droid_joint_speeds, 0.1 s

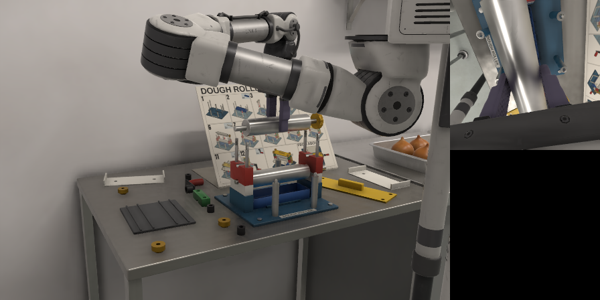R joints -25 102 71 136 -112 -94 21, 460 -225 200, 1 0 -100, 72 -70 0, 39. Torso joints 688. Base. Camera 266 776 400, 30 -92 -25, -95 -31 0

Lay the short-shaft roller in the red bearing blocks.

[0.02, -0.04, 0.07, 0.04, 0.07, 0.04, 0.00, 0.73, 0.000, 0.000, 0.000, 0.00]
